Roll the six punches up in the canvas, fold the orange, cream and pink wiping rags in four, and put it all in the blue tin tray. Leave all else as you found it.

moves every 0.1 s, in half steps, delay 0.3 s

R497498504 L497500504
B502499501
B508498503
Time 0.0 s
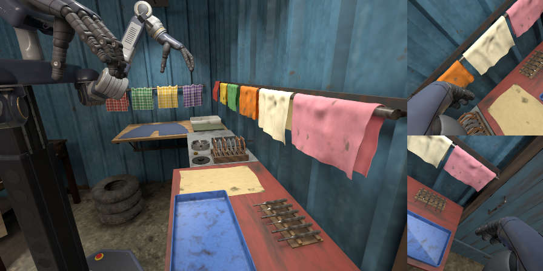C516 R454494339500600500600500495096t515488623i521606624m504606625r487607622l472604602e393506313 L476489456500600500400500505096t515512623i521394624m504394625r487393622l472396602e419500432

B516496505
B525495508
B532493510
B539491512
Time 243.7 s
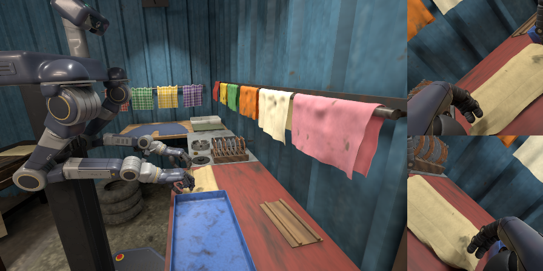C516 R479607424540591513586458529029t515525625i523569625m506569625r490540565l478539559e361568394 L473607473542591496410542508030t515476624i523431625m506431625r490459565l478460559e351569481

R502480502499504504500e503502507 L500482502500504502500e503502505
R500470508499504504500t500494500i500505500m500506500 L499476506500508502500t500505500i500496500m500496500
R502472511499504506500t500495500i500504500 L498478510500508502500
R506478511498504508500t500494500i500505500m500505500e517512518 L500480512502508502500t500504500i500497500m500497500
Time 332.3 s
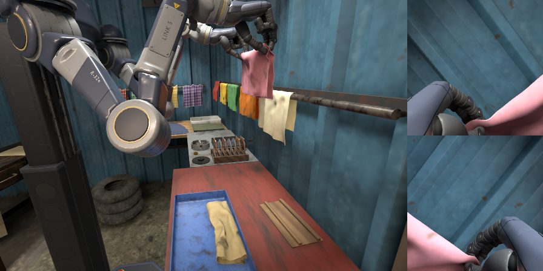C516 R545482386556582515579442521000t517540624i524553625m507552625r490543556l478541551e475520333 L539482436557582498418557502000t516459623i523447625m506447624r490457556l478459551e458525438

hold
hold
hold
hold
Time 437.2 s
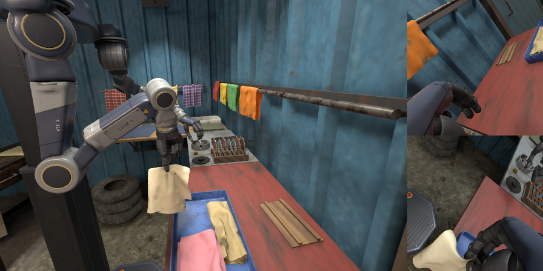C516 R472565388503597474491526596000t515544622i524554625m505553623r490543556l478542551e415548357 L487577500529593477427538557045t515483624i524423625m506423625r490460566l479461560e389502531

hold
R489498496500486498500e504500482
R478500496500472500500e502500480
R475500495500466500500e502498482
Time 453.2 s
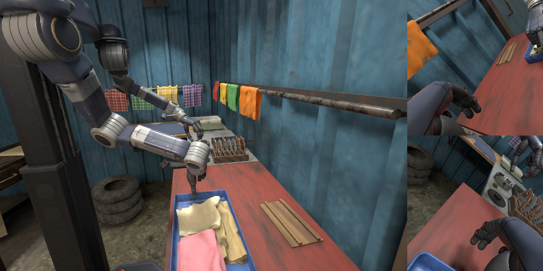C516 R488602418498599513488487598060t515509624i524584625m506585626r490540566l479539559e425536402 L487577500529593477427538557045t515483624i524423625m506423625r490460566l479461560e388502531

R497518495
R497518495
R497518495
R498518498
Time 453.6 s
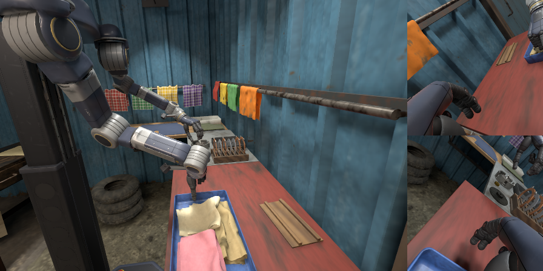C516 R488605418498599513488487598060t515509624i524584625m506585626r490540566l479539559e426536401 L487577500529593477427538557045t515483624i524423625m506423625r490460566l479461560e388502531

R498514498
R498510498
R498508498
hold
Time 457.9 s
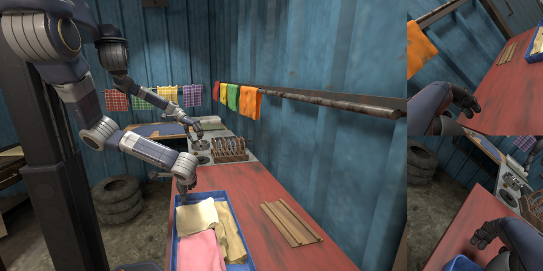C516 R479608415498599513488487598061t516508624i524584625m506585626r490540566l479539559e418538400 L487577500529593477427538557045t515483624i524423625m506423625r490460566l479461560e389502531

R522444511500516500500t500508500i500496500m500496499r500500499
R523446509500522500500t500501500i500498500m500498500r500500501
R522450513500526498500t500505500i500497500m500498500r500500499
R522454515500528498500t500499500i500499500m500500501r500500501
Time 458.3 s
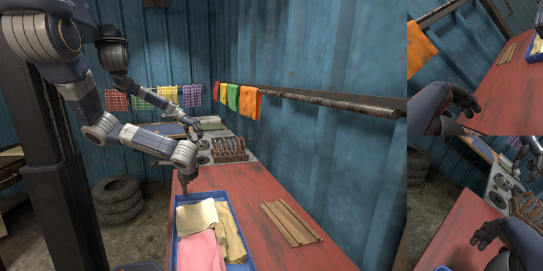C516 R482596418499599513495487599055t515512624i524582626m506582625r490540566l479539559e417533406 L487577500529593477427538557045t515483624i524423625m506423625r490460566l479461560e388502531

R519458516500528500500m500500501e493468533
R520460514500528500500t499500500i500499500e493466533
R520462514500528500500t499500500m500498500e490466531
R519464516500528500500t500501500m500499500e488466528
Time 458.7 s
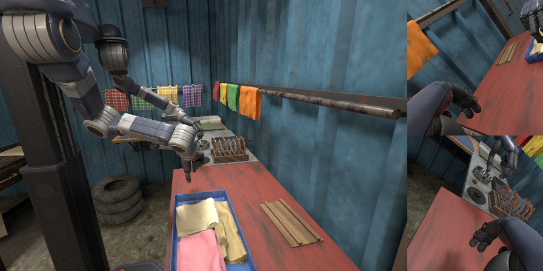C516 R487587420502599513512487598049t515516624i524580626m506580625r490540566l479539559e416529410 L487577500529593477427538557045t515483624i524423625m506423625r490460566l479461560e388502531

R517464516500528498500t501505499i500497499m500497499r500500499e486466528
R517464516500528498500t500501500i500499500m500499500
R516466513500526500500t500505500i500497500m500497500
R514470511500522500500t500499500i500500501m500499500
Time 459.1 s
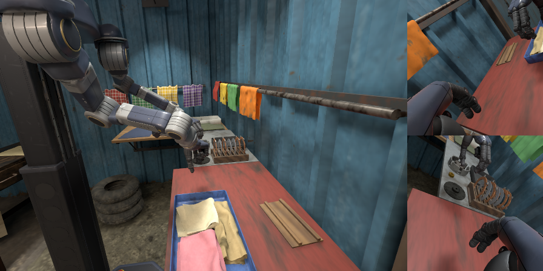C516 R492578424504599513533487593049t515515624i524579626m506580626r490540566l479539559e414522417 L487577500529593477427538557045t515483624i524423625m506423625r490460566l479461560e389502531

R511480508500516498500t500499500
R505488505500508498500i500501500
R500494500500504500500
hold
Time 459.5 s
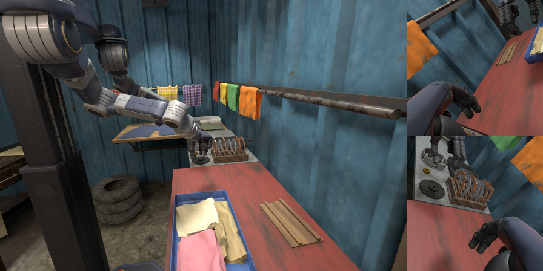C516 R496571427507599512550487585043t515519624i524576625m506577625r490540566l479539559e411515422 L487577500529593477427538557045t515483624i524423625m506423625r490460566l479461560e388502531

R498498498
hold
hold
R502494498500502500500 L498492498
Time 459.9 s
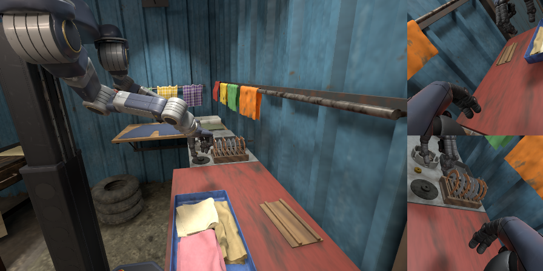C516 R497570428508599511554486583045t515517624i524577626m506577625r490540566l479539559e410513423 L487577500529593477427538557045t515483624i524423625m506423625r490460566l479461560e388502531

R506484501500506500500 L500482500502498500500e494496499
R511470504500512500500 L502468500504494503500e483498494
R517458506498516500500 L502456500503492505500e476504489
R523446509498520502500 L502446502503490505500e472504488
R526438511498524502500 L502440502503488505500e474502489
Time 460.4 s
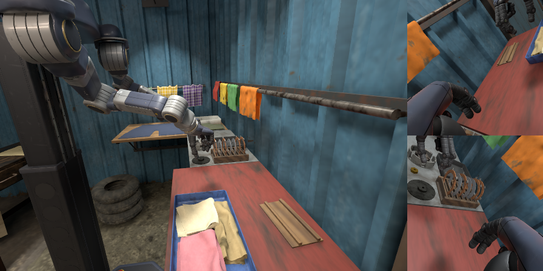C516 R498566429508599511558487580045t515517624i524577626m506577625r490540566l479539559e411511424 L488574500529593478425536556045t515483624i524423625m506423625r490460566l479461560e387501530

R528436512500526500500 L503436505503488505500e478502489
R529438510500526500500 L504436503503490505500e486506489
R525444509498522502500 L504442501503490507500e491508492
R521452508498518502500 L504452501503490505500e495506495
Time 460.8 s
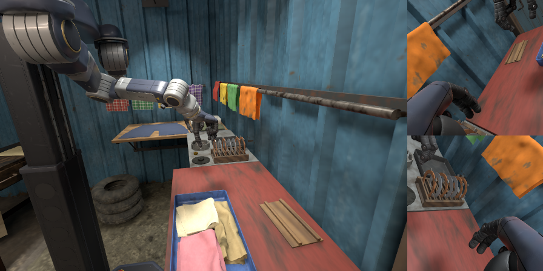C516 R503555431508599508569488571046t515517624i524577626m506577625r490540566l479539559e411504428 L488563502527595482420532551045t515483624i524423625m506423625r490460566l479461560e382501528

R513466505498514500500 L502466500502494502500e498504498
R508478502500508498500 L500478500502496502500e500504498
L498488498e500502500
R498496498
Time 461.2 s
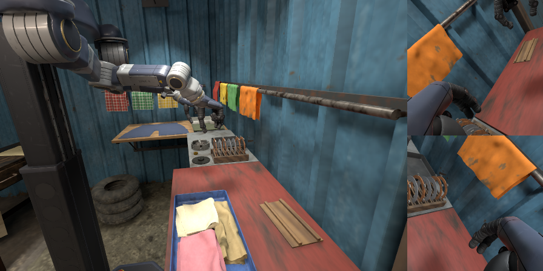C516 R509543433508599505581490558046t515517624i524577626m506577625r490540566l479539559e412492432 L490551503525596487416528546045t515483624i524423625m506423625r490460566l479461560e379502527

R498498498500500500500
hold
hold
R500496500
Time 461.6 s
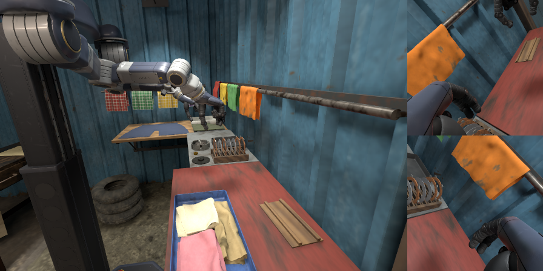C516 R510542434509599506581489557046t515517624i524577626m506577625r490540566l479539559e412491433 L490550503524596487415527545045t515483624i524423625m506423625r490460566l479461560e379503527

R505488503502502498500
R517476507507504497500e510498502
R526462511511504496500e518504502
R533450517513504495500e522508500
R540438522516504491500e527510499
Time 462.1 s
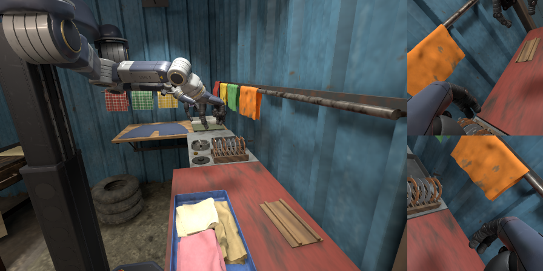C516 R511541434509599506582489557046t515517624i524577626m506577625r490540566l479539559e412490433 L490550503524596487415527545045t515483624i524423625m506423625r490460566l479461560e379502527

R544426523518504491500e535512499
R544416525520504492500e539514498
R542408527520504492500e542514496
R539402528520502490500e544516495
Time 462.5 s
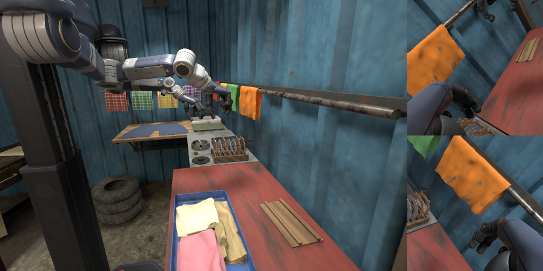C516 R520528440515597517583478552046t515517624i524577626m506577625r490540566l479539559e419492433 L490550503524596487415527545045t515483624i524423625m506423625r490460566l479461560e379502527

R535400530518500491500e551518492
R527402530516500493500e551518490
R519406528513500495500e554518486
R512414529511498496500e559520481
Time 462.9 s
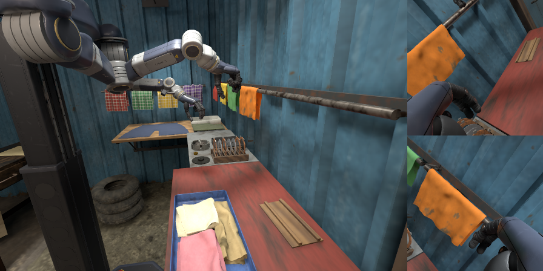C516 R529508447521593530582466546046t515517624i524577626m506577625r490540566l479539559e430495432 L490550503524596487415527545045t515483624i524423625m506423625r490460566l479461560e379502527

R504426529e560522477
R498442528502498500500e560518475
R494458527497500504500e559516473
R493474525495502505500e555516470
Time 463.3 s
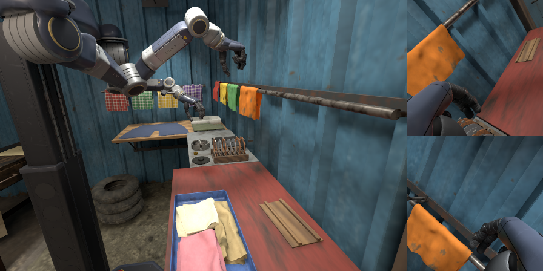C516 R534488454524589538580460544046t515517624i524577626m506577625r490540566l479539559e442499428 L490550503524596487415527545045t515483624i524423625m506423625r490460566l479461560e379502527

R492490519491504506500e553514468
R493504515488506508500e551512468
R494516511488508510500e550512465
R495526503485510511500e546510464
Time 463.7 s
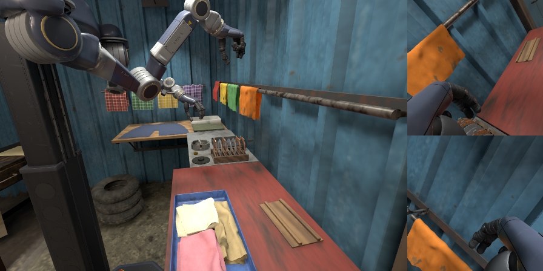C516 R533481460522591535582463545046t515517624i524577626m506577625r490540566l479539559e452502423 L490550503524596487415527545045t515483624i524423625m506423625r490460566l479461560e379502527

R498534498483512511500e539508467
R499538494483514511500e535508468
R500540490486514509500e531508469
R501538486486512507500e526506473
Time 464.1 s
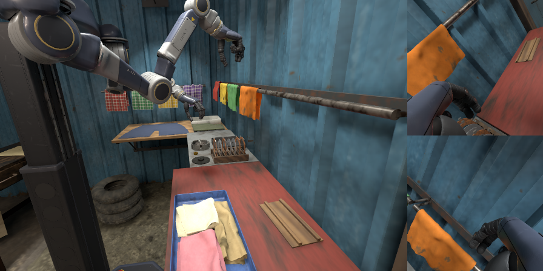C516 R532484463517596524587474543046t515517624i524577626m506577625r490540566l479539559e462505416 L490550503524596487415527545045t515483624i524423625m506423625r490460566l479461560e379502527

R503536484488512508500e521504476
R503530484491512506500e518502481
R501522486491510504500e513502484
R500516490493506503500e510500490
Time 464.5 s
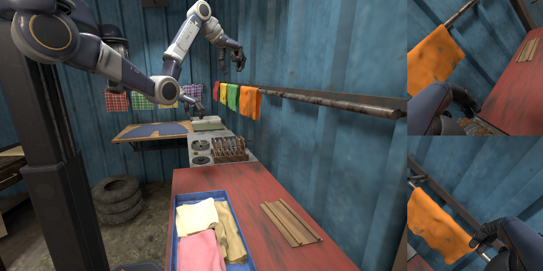C516 R532493461512599510592485536046t515517624i524577626m506577625r490540566l479539559e469507409 L490550503524596487415527545045t515483624i524423625m506423625r490460566l479461560e379502527

R499508494e505500495
Re502500498
R496498497500500500500
hold
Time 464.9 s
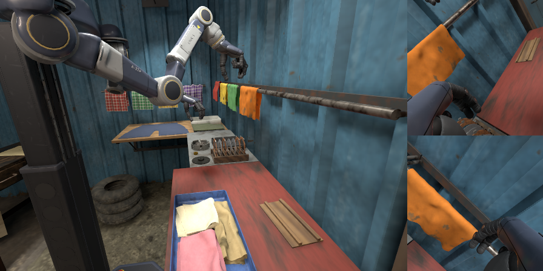C516 R533499458509600503595491530046t515517624i524577626m506577625r490540566l479539559e472507406 L490550503524596487415527545045t515483624i524423625m506423625r490460566l479461560e379502527

hold
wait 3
L497502495496498497500
L498504491493496494500e492514488
L498506489491494492500e489514485
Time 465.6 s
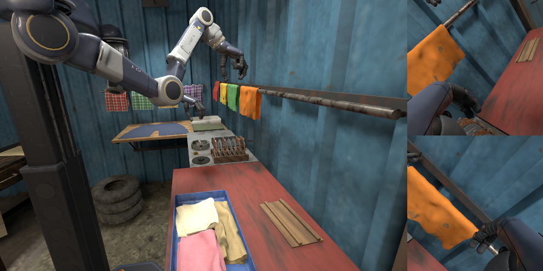C516 R533500458508600502595491529046t515517624i524577626m506577625r490540566l479539559e472508405 L490550503524596487415527545045t515483624i524423625m506423625r490460566l479461560e379502527

L498508487488492489500e484520480
L498510487484488487500e479528473
L501510486483484484500e477534465
L503508486484480480500e476536458
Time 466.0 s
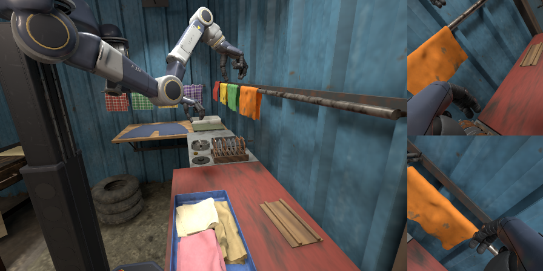C516 R533500458508600502595491529046t515517624i524577626m506577625r490540566l479539559e472507405 L490551501530593482415535539045t515483624i524423625m506423625r490460566l479461560e376506523

L506508489482476480500e475542452
L509510494480472480500e479546445
L513510497480466478500e482548437
L514510501480460480500e486550430
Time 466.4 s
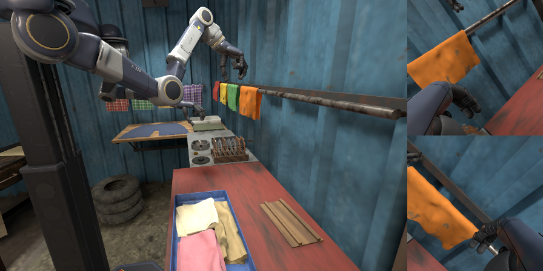C516 R533500458508600502595491529046t515517624i524577626m506577625r490540566l479539559e472507405 L491553499544587476416549523045t515483624i524423625m506423625r490460566l479461560e372511517

L515512505481456482500e493552423
L518514510480454486500e502552421
L520516510480452490500e512554419
L524518511479452494500
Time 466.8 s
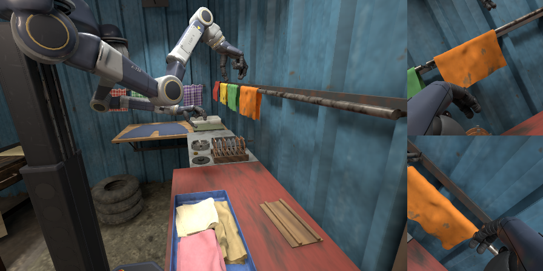C516 R533500458508600502595492529046t515517624i524577626m506577625r490540566l479539559e472508405 L495555499563574478423563492045t515483624i524423625m506423625r490460566l479461560e367522503

L527520508478454500500
L533518500478460506500e548544426
L538516493478466510500e561542431
L546512485475474513500e572538439
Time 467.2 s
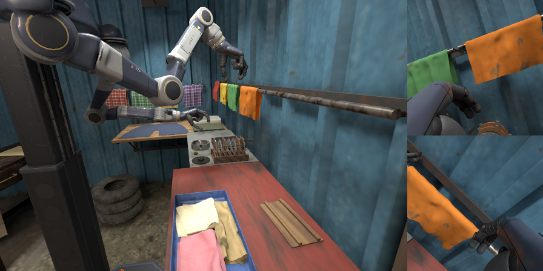C516 R533500458508600502595491529046t515517624i524577626m506577625r490540566l479539559e472508405 L502559503574567493439562451045t515483624i524423625m506423625r490460566l479461560e372537479

L553502480474482515500e581534451
L559490473476492516500e587528463
L561480470479502514500e591522476
L561466470483512513500e592516490
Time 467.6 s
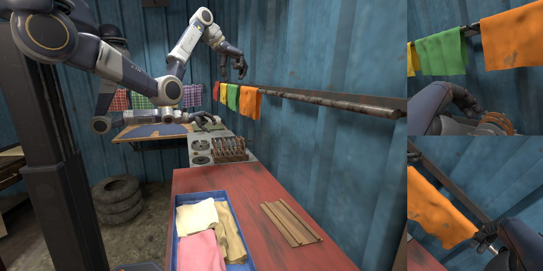C516 R533500458508600502595491529046t515517624i524577626m506577625r490540566l479539559e472507405 L511562501570572496446548431045t515483624i524423625m506423625r490460566l479461560e382543468

L560450473488518510500
L557428479493522505500
L554406484496526497500e588498538
L547388497502526490500e580492557
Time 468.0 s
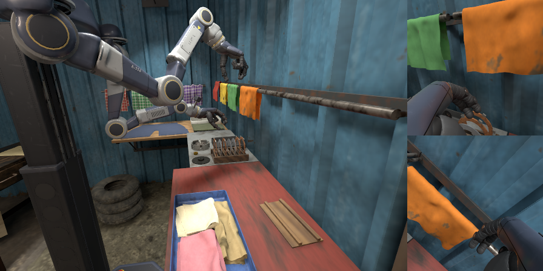C516 R533500458508600502595491529046t515517624i524577626m506577625r490540566l479539559e472507405 L526556494561577480438530428045t515483624i524423625m506423625r490460566l479461560e406549463

L535380509509526487500e570484567
L521382508515528489500e559478573
L508396510518526491500e547474581
L496412511524526495500e534470584
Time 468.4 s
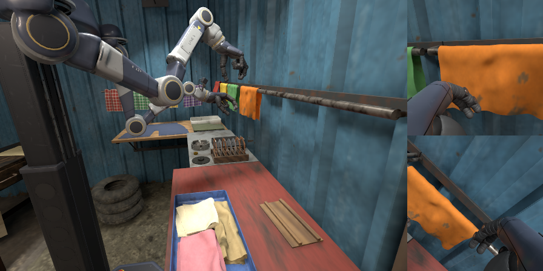C516 R533500458508600502595491529046t515517624i524577626m506577625r490540566l479539559e472508405 L536536492559575470428533440045t515483624i524423625m506423625r490460566l479461560e420548470

L485428511527526499500e520466584
L477444512526524503500e510462584
L469460514527522508500e498460581
L464474517529522510500e488458577
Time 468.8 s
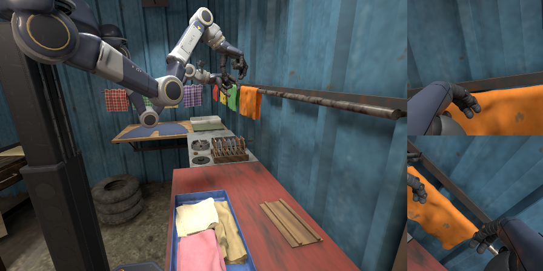C516 R533500458508600502595491529046t515517624i524577626m506577625r490540566l479539559e472508405 L537515495557577470419545462045t515483624i524423625m506423625r490460566l479461560e431543487

L462486517526520513500e483458572
L458496518523518515500e479458565
L458502518523516517500e474460556
L458508518521514518500e474460550
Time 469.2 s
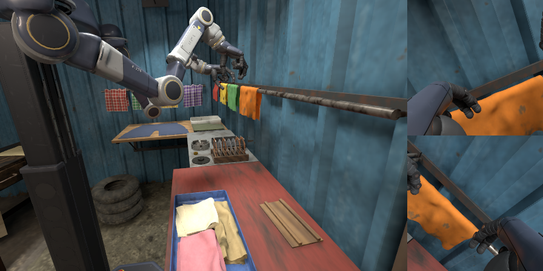C516 R533500458508600502595491529046t515517624i524577626m506577625r490540566l479539559e472508405 L529508500545587480411544488045t515483624i524423625m506423625r490460566l479461560e429532508

L458510518517512518500e473464542
L460512516515510515500e472468535
L465510513513508515500e476472528
L469508512510506512500e481476523
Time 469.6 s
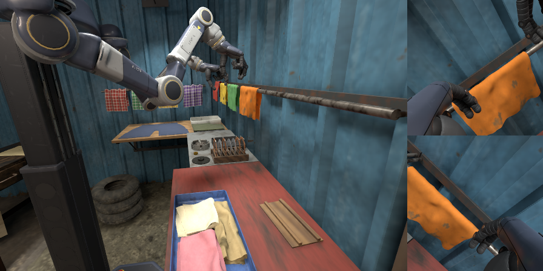C516 R533500458508600502595491529046t515517624i524577626m506577625r490540566l479539559e472508405 L521510504533594489406534503045t515483624i524423625m506423625r490460566l479461560e424525517

L476508509506504509500e484482517
L483506505505502507500e489488512
L489502502503502505500
hold
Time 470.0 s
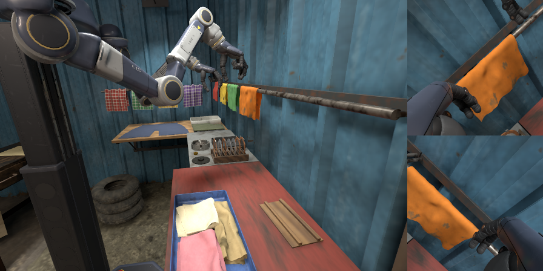C516 R533500458508600502595491529046t515517624i524577626m506577625r490540566l479539559e472508405 L513513508523597496403524511045t515483624i524423625m506423625r490460566l479461560e419519523

hold
hold
R500496498 L502490498
R502494498500502500500 L510482500500498502500
R508490502500502502500 L522470500501496504500
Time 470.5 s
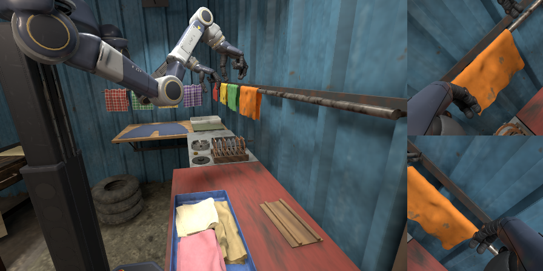C516 R533500458508600502595491529046t515517624i524577626m506577625r490540566l479539559e472508405 L512514509521598497403521512045t515483624i524423625m506423625r490460566l479461560e417518525

R515488505500502502500 L532460502501494506500
R521488508500502502500 L544452505500494508500
R525488509500502502500 L552448506502494511500
R529490510500502502500 L558450506502494509500
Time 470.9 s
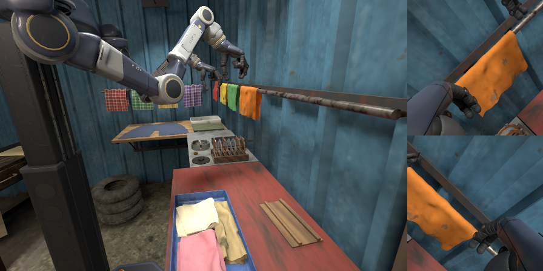C516 R534499458508600502596492528046t515517624i524577626m506577625r490540566l479539559e473506406 L514510510519598498402519511045t515483624i524423625m506423625r490460566l479461560e421514527

R533492511500504502500 L562456506501494506500e563436501
R538496512 L565472509501494506500e560440494
R544500513 L569488510501494506500
R546510513 L573502511501496504500
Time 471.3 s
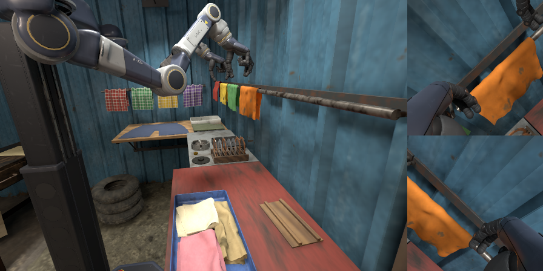C516 R541496461505600501596495527046t515517624i524577626m506577625r490540566l479539559e476497408 L527499512511599499401511506045t515483624i524423625m506423625r490460566l479461560e438496531

R548518514 L572512508502498502500
R545522511 L562522506
R537522508 L548526506502498500500
R524516503 L528522504
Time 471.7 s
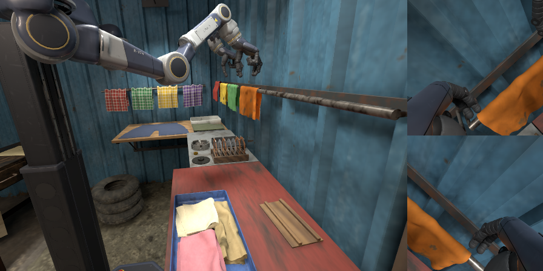C516 R550497464505600501597495526046t515517624i524577626m506577625r490540566l479539559e478490408 L541497515506600499400506502045t515483624i524423625m506423625r490460566l479461560e448489528

R510510500 L514514501
hold
hold
hold
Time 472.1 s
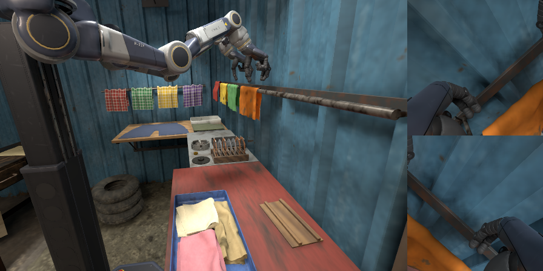C516 R559502467505600501597495526046t515517624i524577626m506577625r490540566l479539559e479483408 L553502516505600500400505502045t515483624i524423625m506423625r490460566l479461560e455488523

L498500498
hold
hold
L497498495
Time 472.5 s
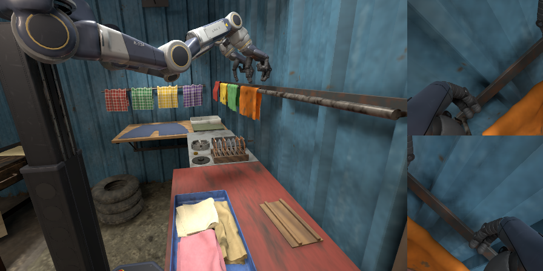C516 R559503467505600501597495526046t515517624i524577626m506577625r490540566l479539559e479483408 L553503517505600500400505502045t515483624i524423625m506423625r490460566l479461560e456488523

R495498495
hold
hold
hold
